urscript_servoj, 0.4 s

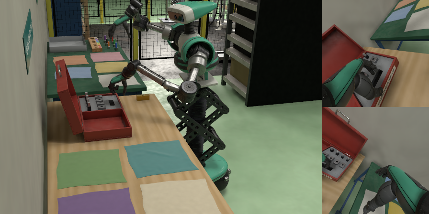R joints 111 29 -62 102 -108 109 -115, 480 -50 375, 0 0 -100, 100 0 0, 96, tips 15 -12 123, 21 106 124, 4 106 125, -13 107 122, -28 104 102. L joints 42 55 -26 112 67 -73 6, 519 211 110, -1 -8 -100, -86 51 -3, 46, tips 15 -16 124, 24 -77 125, 6 -77 126, -10 -40 66, -21 -39 60. Torso joints 229. Base. Camera 697 2283 951, -19 -89 -41, -98 19 2
servoj([1.9347, 0.4992, -1.0800, 1.7874, -1.8913, 1.9043, -1.9999]) # right
rq_move(0) # right
set_thumb([0.015, -0.012, 0.123]) # right
set_index([0.021, 0.106, 0.124]) # right
set_middle([0.004, 0.106, 0.125]) # right
set_ring([-0.013, 0.107, 0.122]) # right
set_little([-0.028, 0.104, 0.102]) # right
servoj([0.7308, 0.9521, -0.4560, 1.9589, 1.1658, -1.2681, 0.1083]) # left
rq_move(132) # left
set_thumb([0.015, -0.016, 0.124]) # left
set_index([0.024, -0.077, 0.125]) # left
set_middle([0.006, -0.077, 0.126]) # left
set_ring([-0.010, -0.040, 0.066]) # left
set_little([-0.021, -0.039, 0.060]) # left
set_torso([0.229])
set_base([0.000, 0.000, 0.0000])

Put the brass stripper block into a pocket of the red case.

servoj([0.6802, 0.9737, -0.4626, 2.0839, 1.3036, -1.2756, -0.0954]) # left
rq_move(133) # left
set_index([0.024, -0.076, 0.125]) # left
set_base([0.000, 0.000, 0.0001])
